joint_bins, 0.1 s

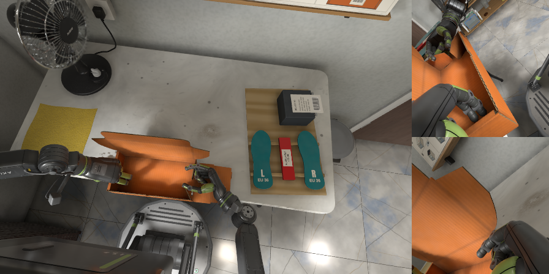R joints -24 24 -6 94 125 -47 -29, 299 -115 61, -2 99 -10, 100 2 -1, 26, tips 16 18 125, 16 75 126, 7 44 72, -10 41 64, -21 39 58. L joints 38 59 -84 121 -117 38 149, 262 132 29, 3 2 -100, -3 100 2, 55, tips 15 -9 124, 24 -79 126, 6 -79 125, -10 -41 58, -22 -40 54. Torso joints 454. Base. Camera 173 -187 809, 35 4 -94, 14 -99 1

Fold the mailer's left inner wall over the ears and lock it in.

125 131 129 135 127 131 133 74 128 128 128 128 128 128 128 128 128 128 128 128 128 128 128 128 129 128 130 127 129 129 193 128 128 127 128 127 128 128 128 128 128 128 128 128 127 127 128 128 128 128
